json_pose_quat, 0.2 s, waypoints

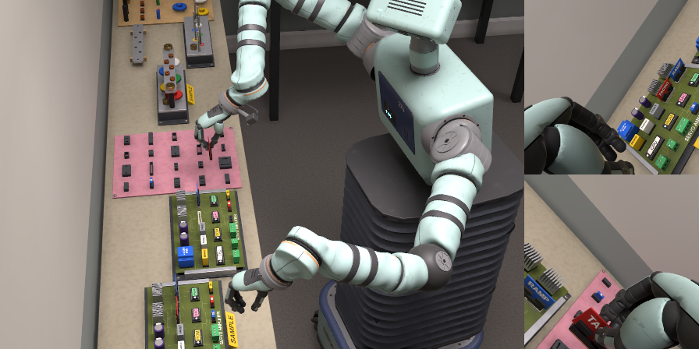R 543 -156 943, 4 -1 -100, 98 -19 4, 0, tips 13 36 104, 20 45 105, 5 46 105. L 618 417 1024, 0 0 -100, -90 44 0, 10, tips 13 -28 105, 18 -51 105, 4 -51 106. Base. Camera 868 1273 2160, -23 -71 -67, -95 31 0
{"right": {"position": [0.543, -0.156, 0.943], "rotation": [0.015, 0.771, 0.636, 0.012], "gripper": 0.000, "thumb": [0.013, 0.036, 0.104], "index": [0.020, 0.045, 0.105], "middle": [0.005, 0.046, 0.105]}, "left": {"position": [0.618, 0.417, 1.024], "rotation": [0.000, 0.531, -0.848, 0.000], "gripper": 0.010, "thumb": [0.013, -0.028, 0.105], "index": [0.018, -0.051, 0.105], "middle": [0.004, -0.051, 0.106]}, "base": [0.000, 0.000, 0.000]}

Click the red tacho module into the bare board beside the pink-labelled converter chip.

{"right": {"position": [0.560, -0.104, 0.942], "rotation": [0.020, 0.771, 0.636, 0.019], "thumb": [0.015, 0.048, 0.099], "index": [0.019, 0.040, 0.102], "middle": [0.005, 0.040, 0.102]}, "left": {"rotation": [0.001, 0.531, -0.848, 0.001], "index": [0.018, -0.051, 0.106]}}
